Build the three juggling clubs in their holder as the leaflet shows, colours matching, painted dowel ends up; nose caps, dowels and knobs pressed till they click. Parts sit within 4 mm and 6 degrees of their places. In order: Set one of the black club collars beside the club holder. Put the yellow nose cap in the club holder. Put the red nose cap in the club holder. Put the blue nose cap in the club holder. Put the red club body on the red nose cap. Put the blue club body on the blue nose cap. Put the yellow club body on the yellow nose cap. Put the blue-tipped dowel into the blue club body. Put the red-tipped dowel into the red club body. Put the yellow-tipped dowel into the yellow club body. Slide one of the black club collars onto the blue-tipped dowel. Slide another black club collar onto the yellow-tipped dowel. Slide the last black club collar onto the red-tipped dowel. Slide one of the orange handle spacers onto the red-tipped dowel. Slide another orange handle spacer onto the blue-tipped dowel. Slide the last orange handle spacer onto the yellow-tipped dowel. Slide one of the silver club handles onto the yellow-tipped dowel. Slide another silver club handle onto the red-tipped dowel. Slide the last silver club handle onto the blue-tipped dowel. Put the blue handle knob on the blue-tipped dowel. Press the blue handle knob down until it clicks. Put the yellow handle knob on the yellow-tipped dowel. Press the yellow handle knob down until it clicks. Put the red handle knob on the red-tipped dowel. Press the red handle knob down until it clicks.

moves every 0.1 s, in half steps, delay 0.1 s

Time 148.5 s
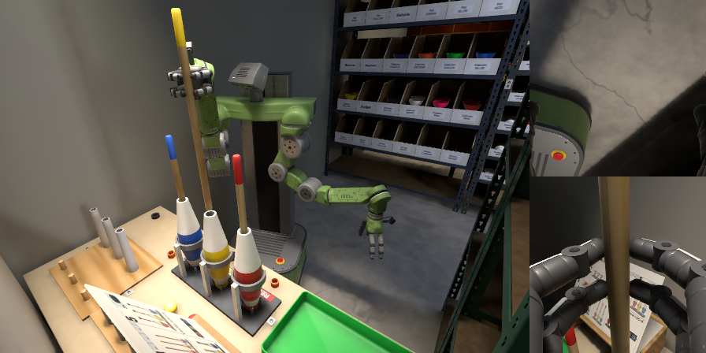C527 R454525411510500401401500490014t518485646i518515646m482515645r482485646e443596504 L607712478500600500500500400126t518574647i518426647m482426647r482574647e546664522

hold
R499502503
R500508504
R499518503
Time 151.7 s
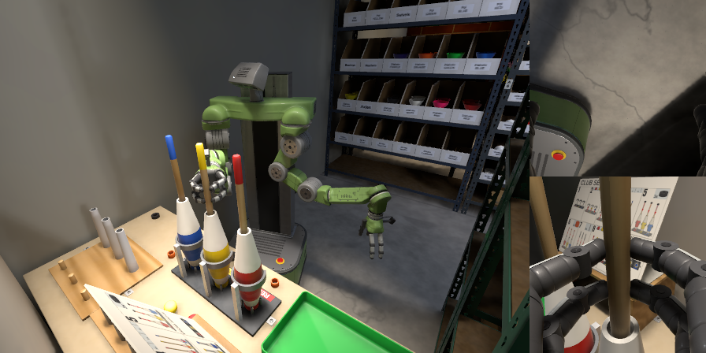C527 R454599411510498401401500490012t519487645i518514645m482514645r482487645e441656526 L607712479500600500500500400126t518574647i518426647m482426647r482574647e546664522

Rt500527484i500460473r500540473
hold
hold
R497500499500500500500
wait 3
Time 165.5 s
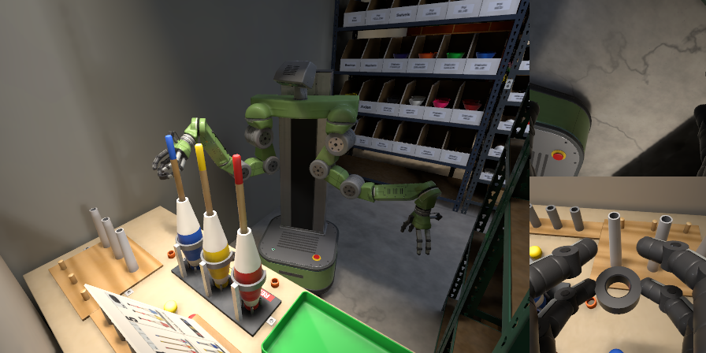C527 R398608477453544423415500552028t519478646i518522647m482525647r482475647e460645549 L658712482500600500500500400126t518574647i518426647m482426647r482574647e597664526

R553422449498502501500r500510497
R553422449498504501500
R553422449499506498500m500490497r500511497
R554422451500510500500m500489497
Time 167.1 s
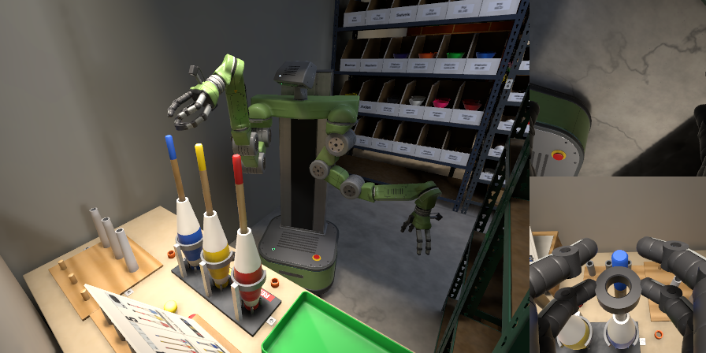C527 R435552439443544431423500563028t519478646i518522647m482525647r482476647e476597507 L658712482500600500500500400126t518574647i518426647m482426647r482574647e597664526

Rm500485495
Rm500484495
Rr500516495
R498498501m500484495
R484500486
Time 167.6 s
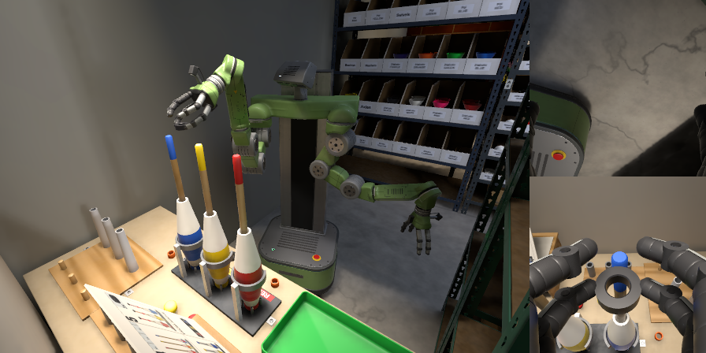C527 R435552439443544430423500563028t519478646i518522647m482524647r482476647e475597507 L658712482500600500500500400126t518574647i518426647m482426647r482574647e597664526

R470500470m500483495r500517495
R466502468
R472502474m500483494
R480502483r500518494
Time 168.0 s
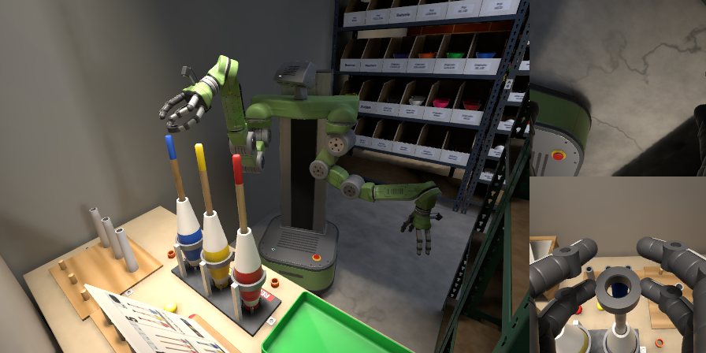C527 R429553433443544431423500564028t519478646i518522647m482524647r482476647e472596505 L658712482500600500500500400126t518574647i518426647m482426647r482574647e597664526

R488502490m500482494
R494506496
R496512502m500482494r500519494
R499514503
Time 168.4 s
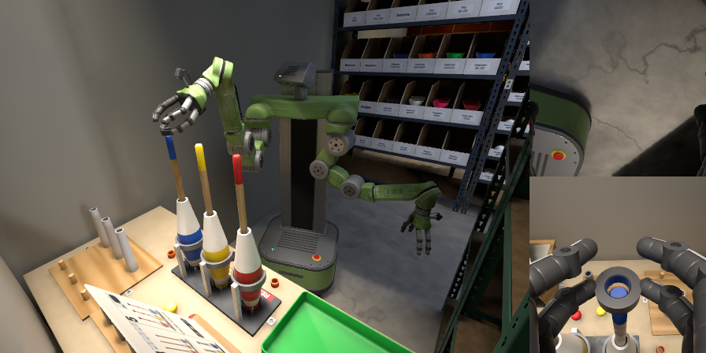C527 R427554431443544431423500563028t519478646i518522647m482524647r482476647e471597505 L658712482500600500500500400126t518574647i518426647m482426647r482574647e597664526

R499518503
R499528503m500481494
R499542503r500520493
R498562501
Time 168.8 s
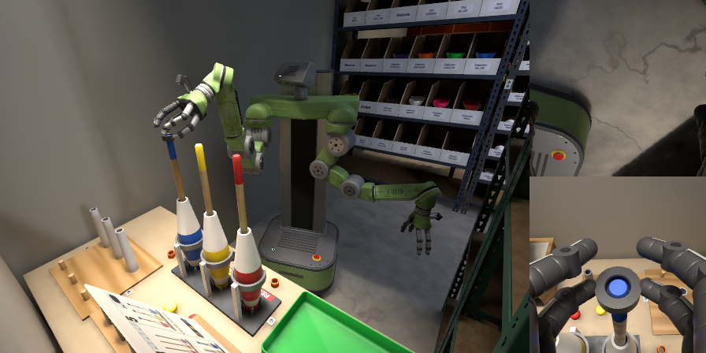C527 R427559431443543430423500563028t519478646i518522647m482524647r482476647e471604505 L658712482500600500500500400126t518574647i518426647m482426647r482574647e597664526

R498580501
R499588503m500480493r500521493
R499592503
R498594501
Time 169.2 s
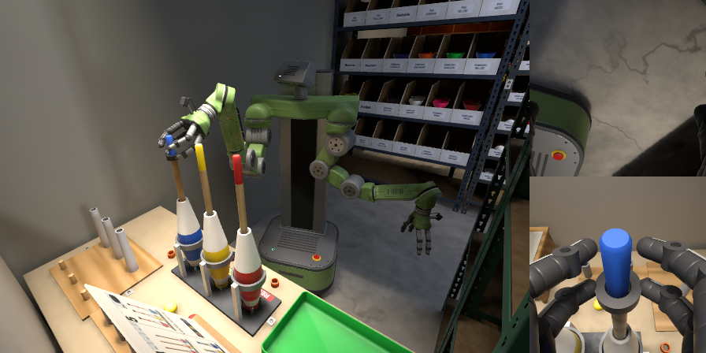C527 R427577431443543430423500563028t519478646i518522647m482524647r482476647e472621508 L658712482500600500500500400126t518574647i518426647m482426647r482574647e597664526

R498592501
R499584503m500479493r500522493
R499574503
R499562503r500522492
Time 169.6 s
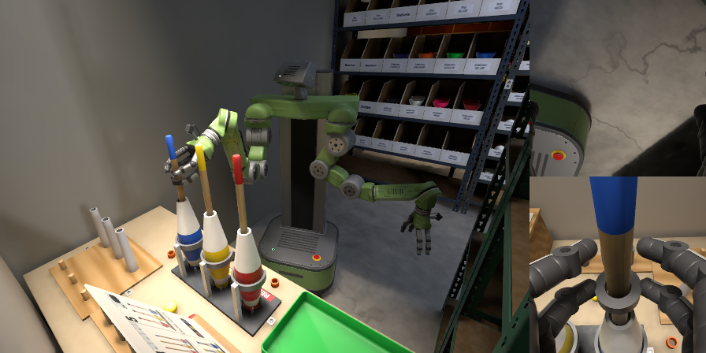C527 R427596431443543430423500563028t519478646i518522647m482524647r482476647e473637513 L658712482500600500500500400126t518574647i518426647m482426647r482574647e597664526

R498550501
R498536501m500478493
R499524503r500523492
R499510503m500478492
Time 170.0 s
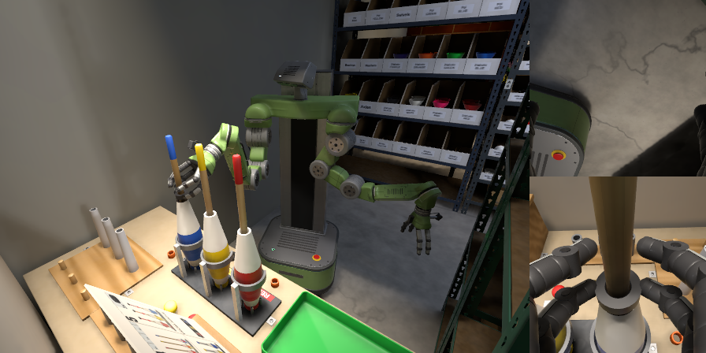C527 R427606430443543430423500563028t519478646i518522647m482524647r482476647e474643516 L658712482500600500500500400126t518574647i518426647m482426647r482574647e597664526

Re499512489
Rm500477492
Rr500523492
Rr500524492e497506495
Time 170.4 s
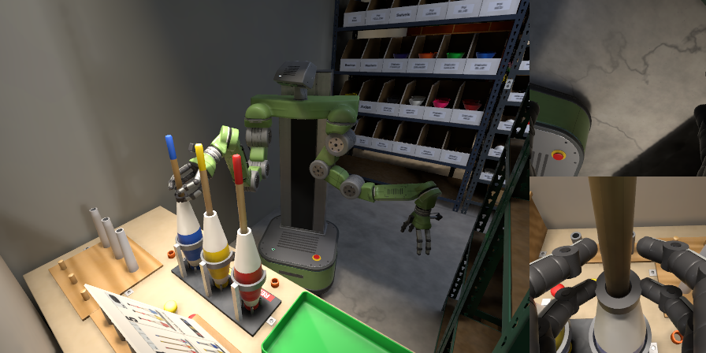C527 R427607430443544430423500564028t519478646i518522647m482524647r482476647e474644515 L658712482500600500500500400126t518574647i518426647m482426647r482574647e597664526

Rt500497500i500503500m500479492r500521492
Rt500491500i500509500m500485494r500515494
Rm500487494r500513494
Rm500488494r500512494
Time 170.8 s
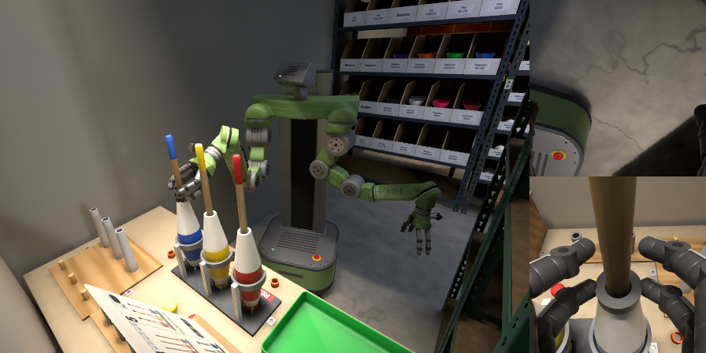C527 R427607431443544430423500563039t519472646i518527647m482524646r482476646e473644515 L658712482500600500500500400126t518574647i518426647m482426647r482574647e597664526

Rm500489495r500511495
Rm500490496r500510496
Rt500498500i500502500m500493497r500507497
Rm500495498r500505498
Rm500496499r500504499
Rm500497499r500502499
